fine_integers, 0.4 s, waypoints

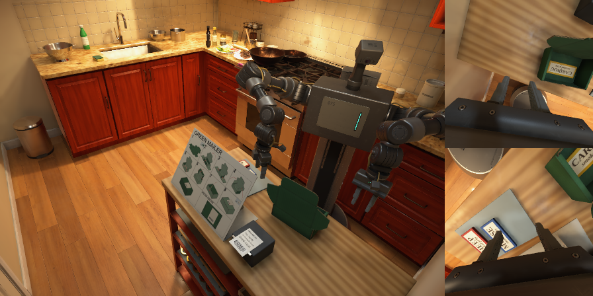R 538 -222 111, 0 0 -100, 73 69 0, 68. L 593 204 197, 17 -4 -98, -19 -98 0, 40. Base. Camera 1447 140 924, -69 -43 -58, -55 84 3
53781,-22217,11130,12440,28805,29,6830,59270,20389,19677,30947,-2950,2768,3988,0,0,0

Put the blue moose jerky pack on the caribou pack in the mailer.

51494,-31194,8731,7076,30605,38,6829,59290,20354,19762,30928,-2922,2711,3988,38,0,-3
